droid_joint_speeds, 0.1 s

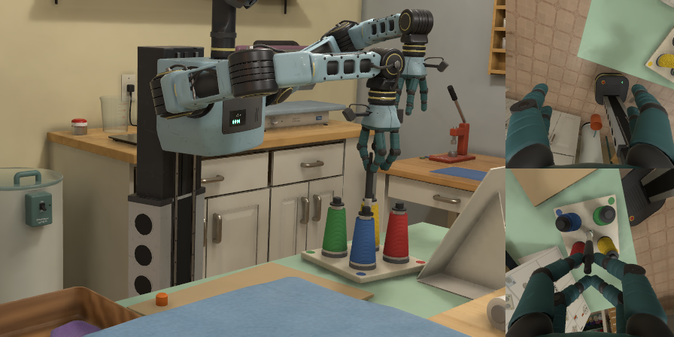R joints 105 25 -95 84 103 -93 -83, 509 -80 225, 1 -1 -100, -79 62 -1, 9, tips 19 -14 130, 19 11 130, -19 7 129, -19 -3 128. L joints 141 57 -122 99 117 -99 126, 449 300 315, 0 0 -100, 0 -100 0, 112, tips 19 66 131, 19 -66 131, -19 -66 131, -19 66 131. Torso joints 709. Base. Camera 1075 -1655 524, -48 86 -19, 87 49 3

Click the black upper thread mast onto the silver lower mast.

[0.00, 0.00, 0.00, 0.00, 0.00, 0.00, 0.00, 1.00, 0.000, -0.164, 0.084, 0.000, 0.265, 0.172, 0.000, 0.203, 0.137, 0.000, -0.199, 0.146, 0.00, 0.00, 0.00, 0.00, 0.00, 0.00, 0.00, 0.00, 0.000, 0.000, 0.000, 0.000, 0.000, 0.000, 0.000, 0.000, 0.000, 0.000, 0.000, 0.000, 0.000, 0.000, 0.000, 0.00]
